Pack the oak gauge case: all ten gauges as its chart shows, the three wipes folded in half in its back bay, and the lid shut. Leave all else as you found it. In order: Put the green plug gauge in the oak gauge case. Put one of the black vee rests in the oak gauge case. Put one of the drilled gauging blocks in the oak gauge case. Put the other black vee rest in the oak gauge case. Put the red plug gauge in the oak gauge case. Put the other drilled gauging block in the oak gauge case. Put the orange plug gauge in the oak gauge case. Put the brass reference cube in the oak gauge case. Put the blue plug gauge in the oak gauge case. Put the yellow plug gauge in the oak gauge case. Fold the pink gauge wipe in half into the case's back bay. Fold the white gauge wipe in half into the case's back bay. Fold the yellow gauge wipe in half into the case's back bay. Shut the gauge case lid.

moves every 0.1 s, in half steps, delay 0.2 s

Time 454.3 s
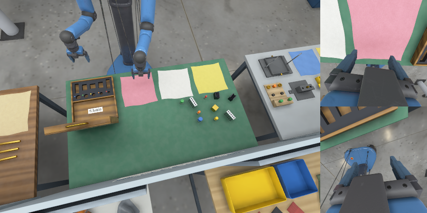C570 R377763432500600499400500494094e391730507 L486762402500600500400500493094e494724479

hold
B501502500
B502508501
B504517503
B507525504
B509533505
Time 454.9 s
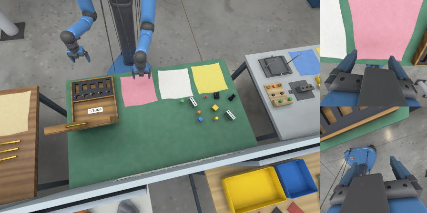C570 R379763431500600499400500493094e392730506 L487762402500600500400500493094e496724478

B511540505
B512546506
B514551507
B515556509
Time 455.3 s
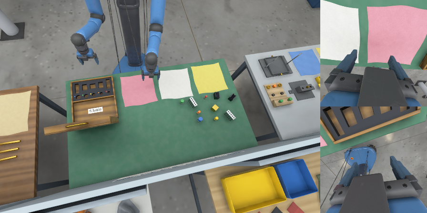C570 R397763427500600499400500492094e407730503 L506762399500600500400500492094e510724477

B516560509
B516563509
B517566509
B517567510
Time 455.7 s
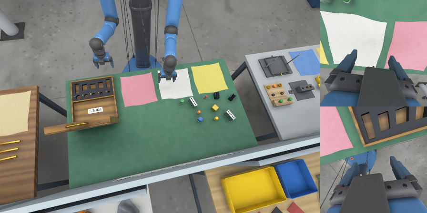C570 R425763421500600499401500489094e432730497 L535762396500600500401500489094e537724473

B517566510
B517565510
B517564509
B516560508
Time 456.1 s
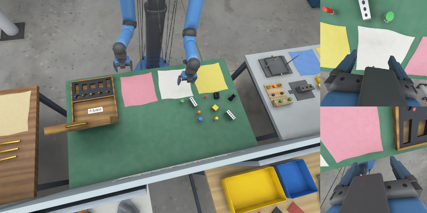C570 R459763415500600499401500486094e463730491 L569762393500600500401500486094e568724471

B515556508
B514552508
B512547507
B510540506
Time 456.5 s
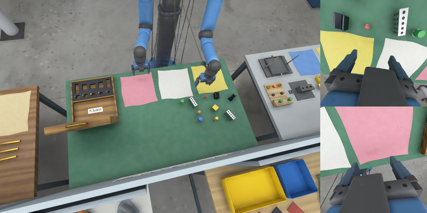C570 R489763410500600500401500484094e491730486 L600762392500600500401500483094e597724469

B509533505
B507525504
B505518502
B503509501
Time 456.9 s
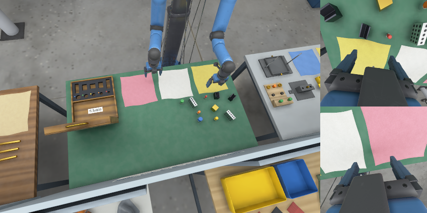C570 R508763408499600499402499482094e511730484 L619762391499600500402499482094e617724468

hold
hold
hold
hold
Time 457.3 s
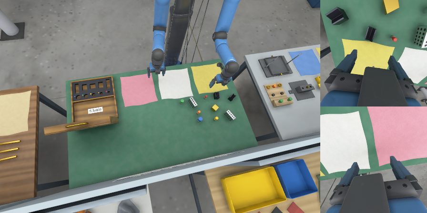C570 R512763407499600499402499481094e516730483 L623762391499600500402499481094e622724468

hold
hold
R512500492 L504502498 B500500500
R520500482500500500492 L502504496500502500494
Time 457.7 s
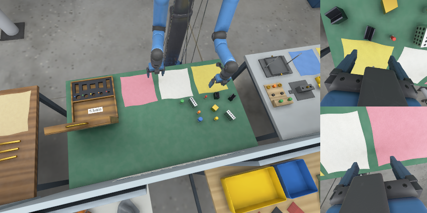C570 R511763407500600499402500482094e516730483 L622762391500600500402500481094e622724468

R534502468 L504508492500504500500
R550502454500500500485 L506512490500506500489
R562502446 L510514488500506500500
R566502444500498500493 L512516486500506500491
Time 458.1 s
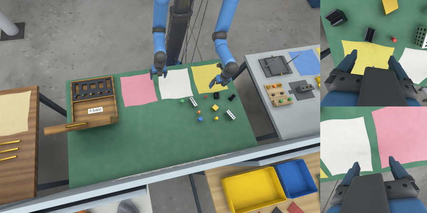C570 R517763402500600500402500482080e516730479 L623764390500600500401500483094e622724467

R566502444 L514514486500506500500
R564502446500500498493 L512514488500506500494
R562502446 L508514488500506500500
R562502444500500500493 L508514488500506500495
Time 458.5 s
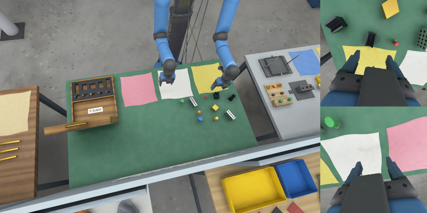C570 R532764390499600500402499481065e518729467 L626767387500600500401500488072e623723465

R564502444 L510514486500506500500
R564502444500500498494 L512514486500506500495
R562504446 L512514488498504500500
R560510450 L510514488498506500496
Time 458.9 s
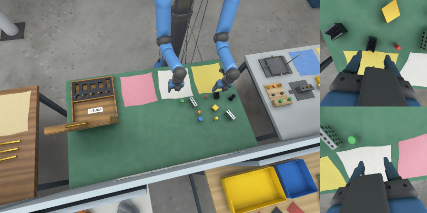C570 R545765377499600500402499481052e523726453 L628770384500600501400500493062e623722463

R556522460498498500500 L508512488500506500500
R548532468 L508512488500506500500
R534530480 L506510492
R520522490500500498497 L504506496500502500500
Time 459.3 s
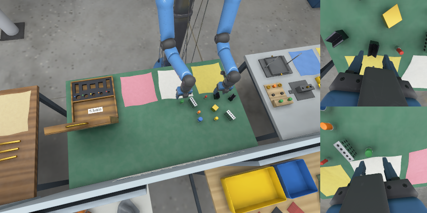C570 R558768367499600500402499480052e530720442 L630774381500600500400500497058e624721460

R508510496500500498497
R502502500 L500498500500500500497
L500498500500500500497
hold
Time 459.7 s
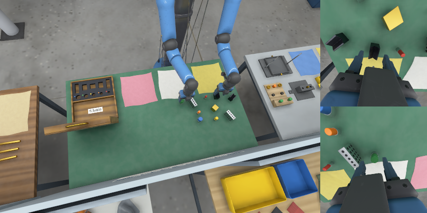C570 R562772365500600500402500480052e532718438 L631775380500600500400500499058e625720459

hold
hold
hold
hold
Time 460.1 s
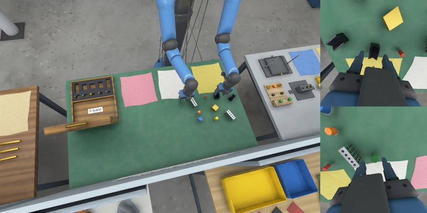C570 R562772365500600500402500480049e532718439 L631775380499600500400499499055e625720459

R498506500 L500504502
R498514500 L500512502
R498524500 L498522500
R498532500 L498528500
R498538500 L498530500498500498500
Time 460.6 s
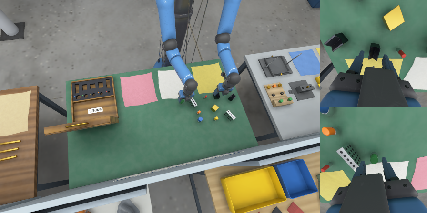C570 R562775365500600500402500480049e532718439 L631777380499600500400500499055e625720459

R498536500 L500530502
R498526500498500502500 L500524502
R498516500 L500514502
L500506500
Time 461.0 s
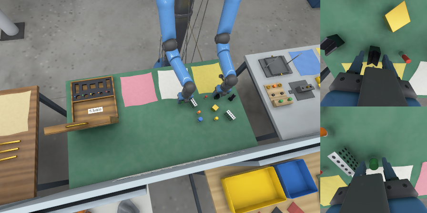C570 R562783365500600500402500480049e532718438 L631784380500600500400500498055e624721460

hold
hold
R500500500
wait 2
R500498500500502500460 L500498502500498500460
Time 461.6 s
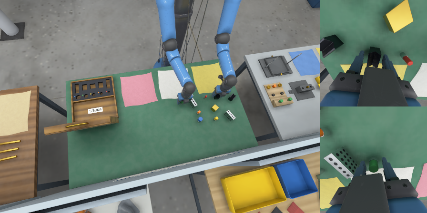C570 R561784365499600500402499480049e532718439 L631785380500600499400500499055e624721460

R500498500500502500460 L500500502500498500460
R500500500500500500460 L500500500500500500460
R500500502 L498500500500500500460
R500500502500500500460 L498498500500500500465
R500500500500500500471
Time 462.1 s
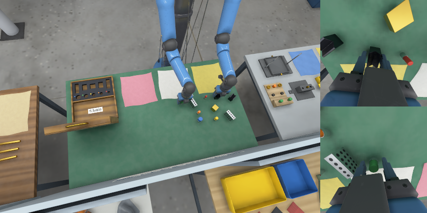C570 R562784365499600500402499481049e532718438 L631785380500600500400500498042e624721460

hold
hold
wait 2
R500490500 L500488500
R500476500 L500472500
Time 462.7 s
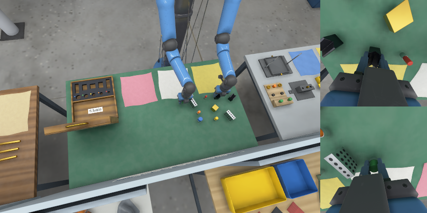C570 R562784365499600500402499481024e532718439 L631785380500600499400500498032e624721460

R500456502 L500448502
R498440506 L498430510
R492440516 L492432526500496500500
R486450528 L488446542500492500500
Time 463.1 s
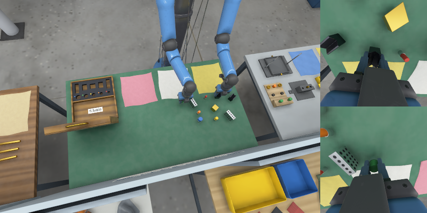C570 R562779364499600500402499481024e532719439 L631779380500600500400500498032e624721460

R478464542500500498500 L484462560502488500500
R472474554 L480472572502484500500
R468482560 L478476576500484500500
R470486556502498500500 L480480572500486500500
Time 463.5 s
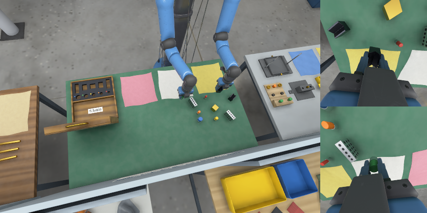C570 R560769369499600499402499481024e530721444 L629768387500600499400500494032e623724467

R478490542 L486486554502490502500
R486494526 L492490534502492502500
R494498512500500500500 L498494514
hold
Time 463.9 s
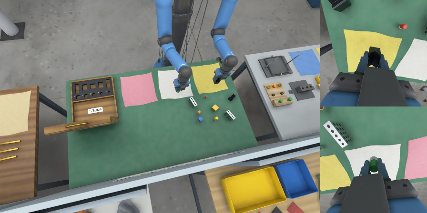C570 R553765382500600500402500480024e525726454 L624764404500600500402500482032e622728480

L500498500
hold
hold
hold
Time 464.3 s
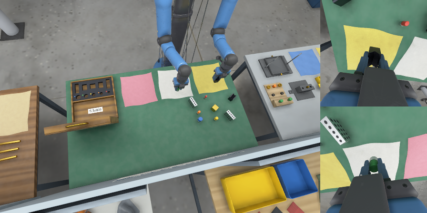C570 R552765383500600500402500480024e524726456 L624763405499600501402500480032e622728481

R498496502 L498496502
L498498502
hold
L500496502
